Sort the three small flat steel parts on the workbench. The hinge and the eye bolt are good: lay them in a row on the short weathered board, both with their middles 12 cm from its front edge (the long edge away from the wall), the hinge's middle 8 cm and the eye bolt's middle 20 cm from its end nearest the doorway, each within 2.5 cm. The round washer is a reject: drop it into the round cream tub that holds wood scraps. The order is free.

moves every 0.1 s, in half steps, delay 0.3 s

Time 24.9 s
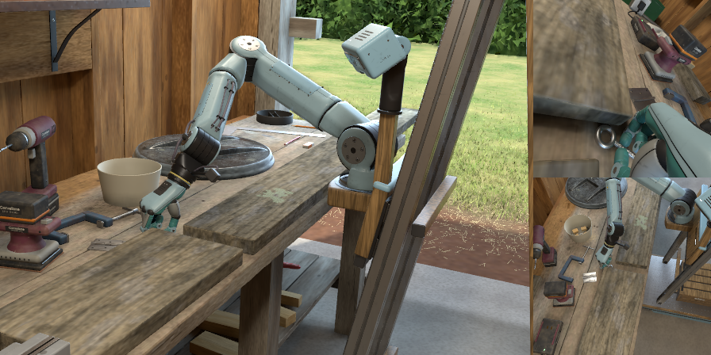C517 R443648604499600500420499441000t518538605i519556606m507544567r490540559l479540554e488553705

R504480500
R504466500i502492496m500501498r499501499l500501499
R502448499
R503436501
R502432499t501508496i501492495r500501499l500501500
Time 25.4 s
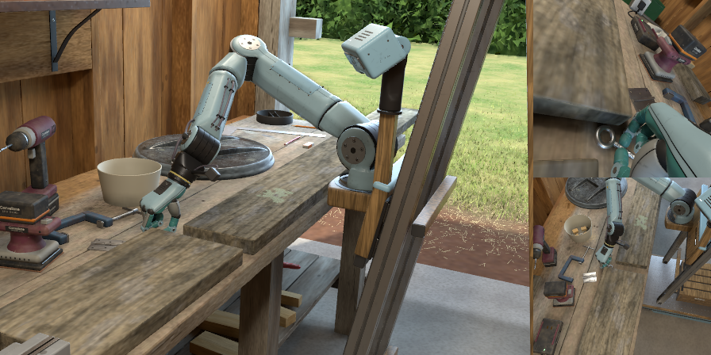C517 R443646604499600500420500441000t518538605i519555607m507545563r490541557l478541551e490550704

R502436499
R502452499
hold
R502486499499500498500
hold
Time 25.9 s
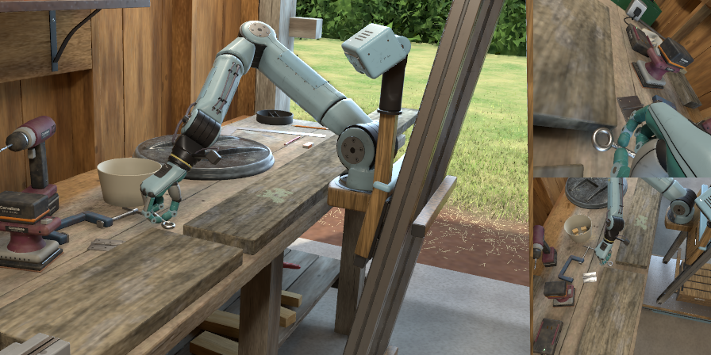C517 R443636604499600500420500441000t518538606i521555607m507545562r490543556l478542551e496540702

hold
hold
R501480493
R502466481500498500500
R502458450
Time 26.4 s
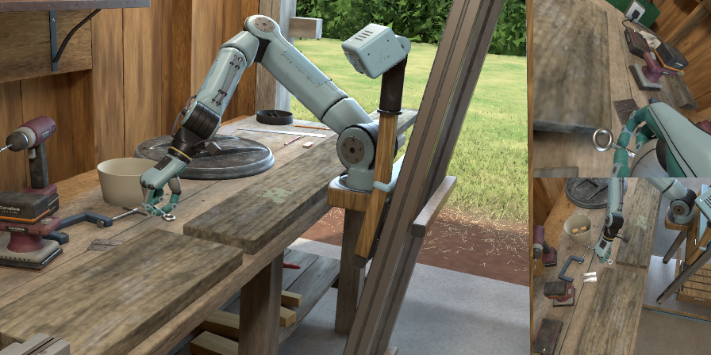C517 R443633604500600500420500441000t518538606i521555607m507545562r490543556l478542551e497539702

R501462417501496502500e470488441
R499474386501496502500
R498484367500494500500
R499496360
R501502354500494500500e434524387
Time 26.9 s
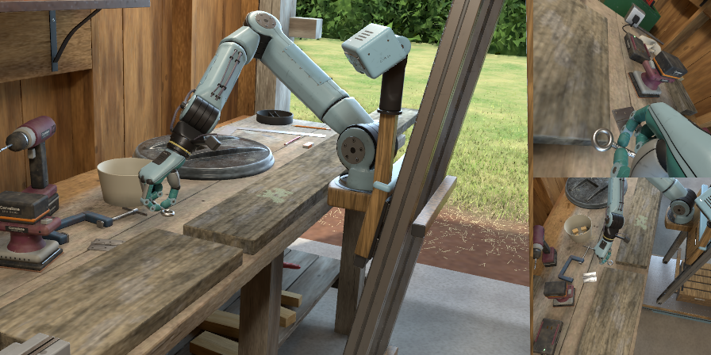C517 R443628597500600500420500439000t518538606i521555607m507545562r490543556l478542551e494536695

R501506354e437530384
R501512354499496503500e441536382
R501516356499496503500e446538379
R501522359499496503500e452542378
R501532369500494500500e458548385
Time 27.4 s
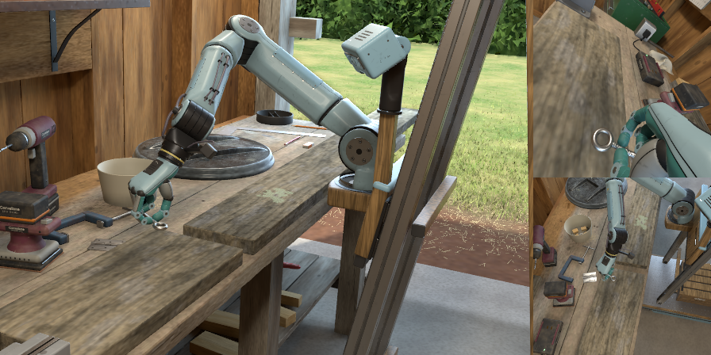C517 R443628567501600500423501437000t518538606i521555607m507545562r490543556l478542551e481540673

R501542386e464550397
R502546419e471546425
R502544450
R500530478499498503500
R503516492
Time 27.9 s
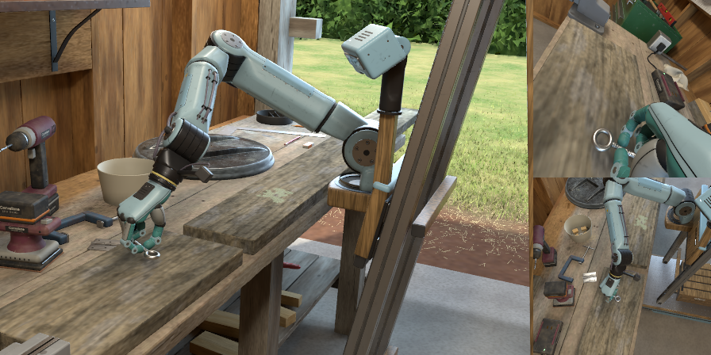C517 R442634542501600500425501434000t518538606i521555607m507545562r490543556l478542551e473549651

hold
hold
hold
hold
Rt501504498i500495497
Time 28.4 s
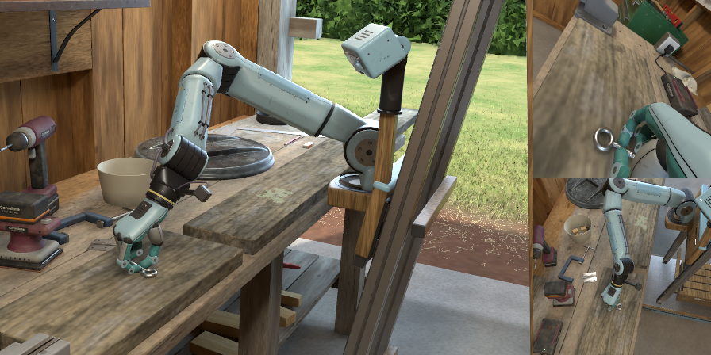C517 R442638539500600500425500434000t518538605i521555607m507545562r490543556l478542551e471552648

Rt500500501i500499500
Rt500499500i500501500
hold
Rt500498500i500501500
Rt500498500i500502500
Rt500496500i500504500
Ri500504500
Rt500499500i500504501
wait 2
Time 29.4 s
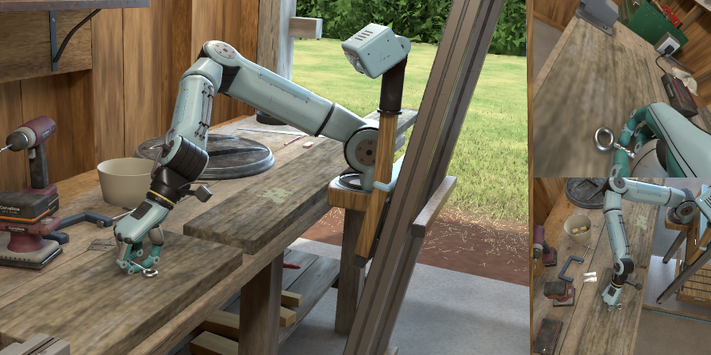C517 R442639540500600500425500434002t518534605i521558607m507545562r490543556l478542551e471552648

hold
R501484502500494500500
R498466505500486500500i500501501
R488448524500476500500i500501501m500499502r500499501l500499501
R479440547500468500500t500498501i499502500m500499506r500497503l500500503e511486571
R464448574500462500500t500493503i498505500r500498506l500499504e506504597
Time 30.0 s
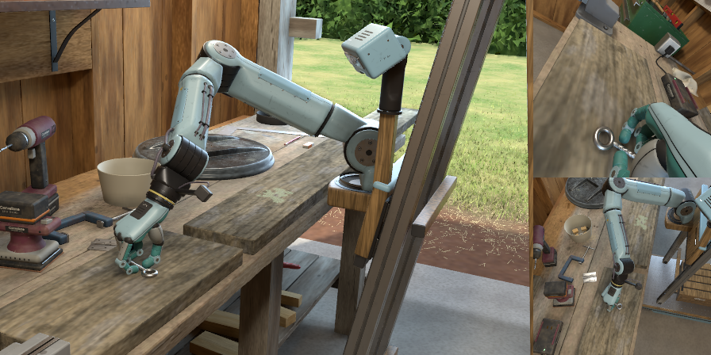C517 R442636540500600500428500431004t518534605i521561608m507545562r490543556l478542551e472551649

R456460594499460498500t499491501i497508500m500500506l501498506e502524611
R448476607499460498500t499490500i497510499m500500506r500500503e499546622
R445488613499458498500t499489499i498510499r500500502l500500502e496566621
R444498616500458500500t498489502i498510502m500500503r500500502l500500502e495582614
R444506616500458500500t498489507i499509507r500500502e497594609
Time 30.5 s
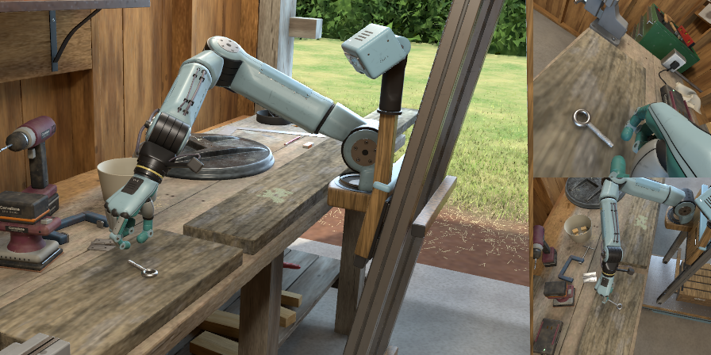C517 R434628555500600500447500415019t517523607i517571607m507544572r490540562l478540558e473552667

R444512616500458500500i499507507r500500502l501499502
R447518612498458501500t499497503r500500502
R450528606498458501500t499498502
R456540594500458500500t500499501e499602552
R468546570500468500500
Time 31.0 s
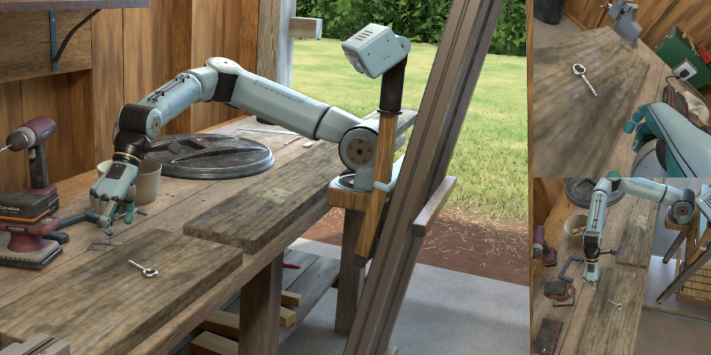C517 R423630578500600500473500404037t515511613i515583615m507544574r490540565l479539560e472569687

R481548543500478500500
R492536520500488500500
hold
hold
hold
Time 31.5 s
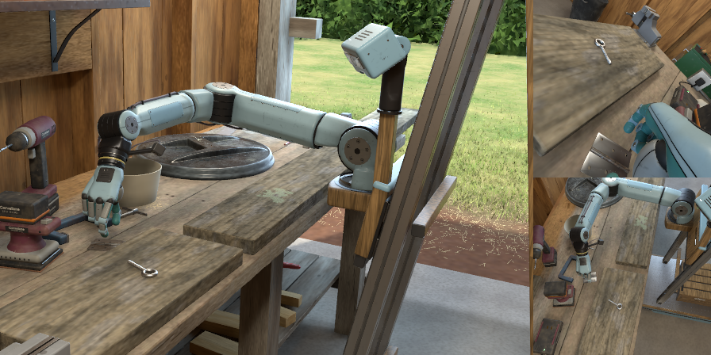C517 R418639589500600500490500400038t515510614i515583615m507544574r490540566l479539560e472584694

hold
R503498501
R503500501
R501514502
R500530500
R500540500
R502540499
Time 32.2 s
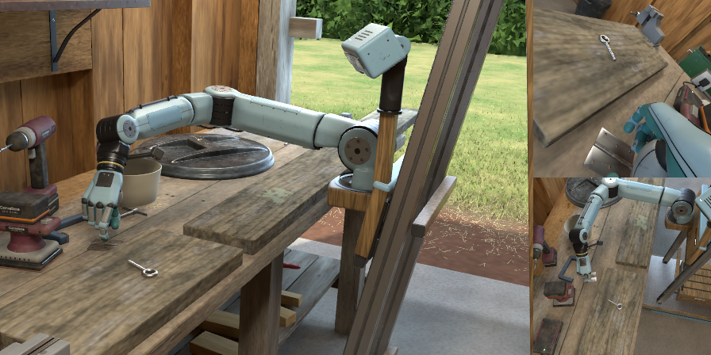C517 R418640589500600500491500400038t515510614i515583615m507544574r490540566l479539560e472585694

R502532499
R502524499
R502518499
R503516501t500503497i500498497
R503512501t501506494i501495493
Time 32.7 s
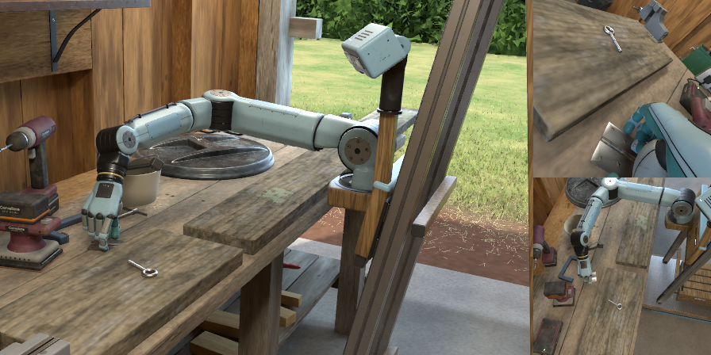C517 R417646589500600500491500400039t515510613i515583615m507544574r490540566l479539560e472588694

Rt501506494
R502504499t500502499i499499500
Rt499504502i500492501m500500499r500500499l500500499
Rt499505502m500500497r500501498l500500497
Ri501492500r500500497
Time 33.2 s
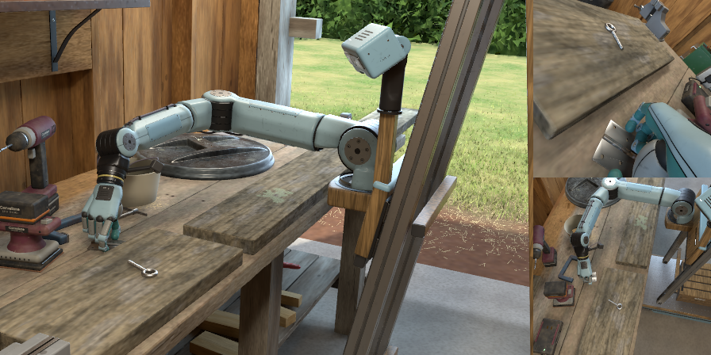C517 R417647589500600500491500400035t516514609i515583609m507544574r490540566l479539560e472588694

Rm500500497r500500497l501500497
Rt500505500i501494499m500500498r500501498l500501498
R502496499
R502480499
R503460501
R508428498
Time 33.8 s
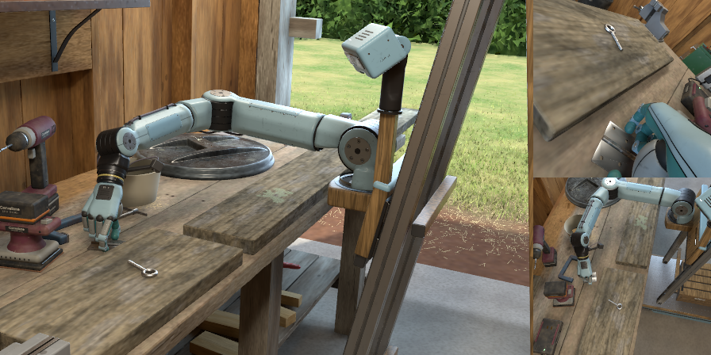C517 R417647589500600500491500400035t515513610i515581611m507544570r490541562l478540556e472588694

R517404494500500500500t500507499i501493499m500500499r500500499e505450497
R533390481
R554392469t500509499i501492499m500500498r500500498l501500499
R579414456e513430494
R599442443t500510498i501490497m500500498l500501498e513438494
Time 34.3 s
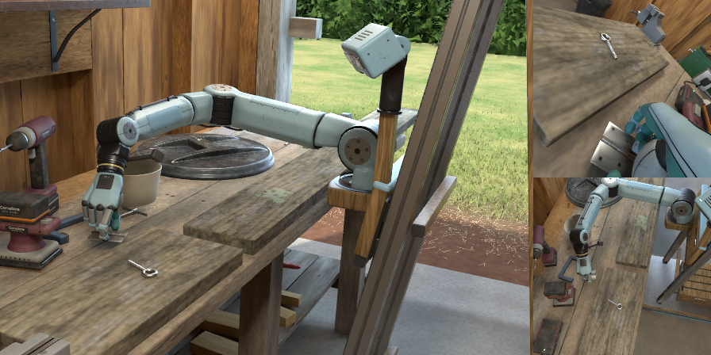C517 R419636588500600500491500400035t515513611i516581611m507544569r490541561l478540556e473581694

R612476437e509452491
R619502434t500512498i501489497m500500498r500501498e504458482
R619522434e503460479
R617536434t500513498i501487497l500500499e499464471
R605548443t501514497m500501499r500501499
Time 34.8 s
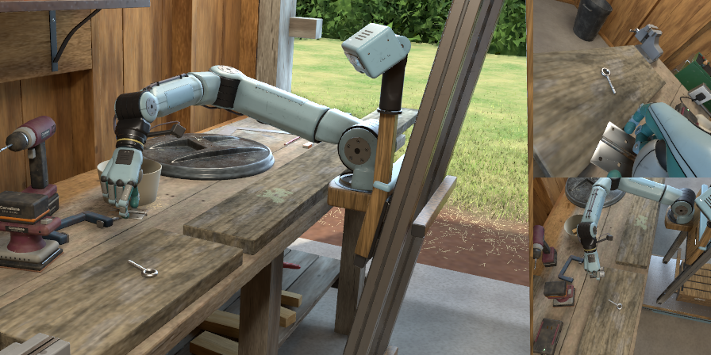C517 R437624578500600500491500400035t515513611i516581611m507544566r490541559l478541553e475569692

R589556451t501515497i502486496m500501498r500501498l500500498
R562554467
R538548481
R518532491
hold
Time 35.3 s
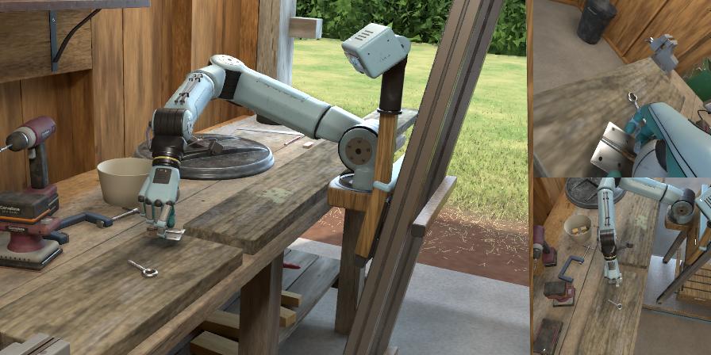C517 R456633567500600500491500400035t515513611i515580611m507545564r490543557l478541551e474563686

hold
R503502501
hold
hold
R502498499
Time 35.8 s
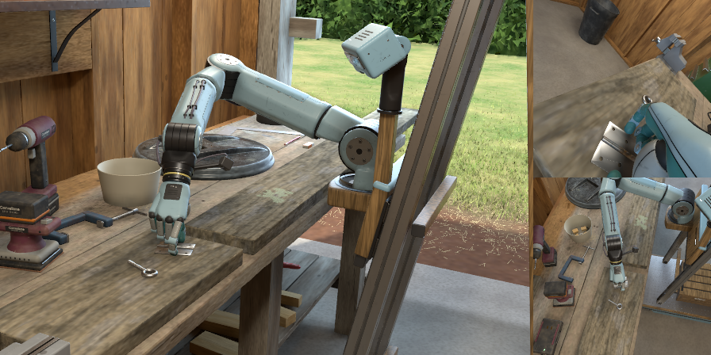C517 R458637566500600500491500400035t515513611i515581611m507545563r490543556l478541551e473563685

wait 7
Rt500511498i501490497l500501500
Rt500503500i500497500l500501500
Rt500500501i500500501l500499500
Rt500499502i500501502l500499500
Rt500498502i500502502
Rt499498502i500502502
R503498501t499499502
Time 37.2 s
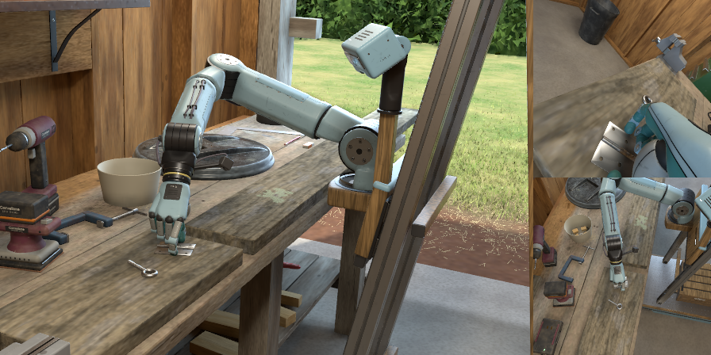C517 R458637566500600500491500400035t515513611i515581612m507545563r490543556l478541551e474563685

R503486501t499498502i500501501
R501468502t499497504i500502503
R501440502t500493508i500505508m500500501r500499501l501500501
R500416500t501493509i500507510m500499505r500498503l501500503e515470508
R502394499t500496507m500498507r500497504l501499503e517466507
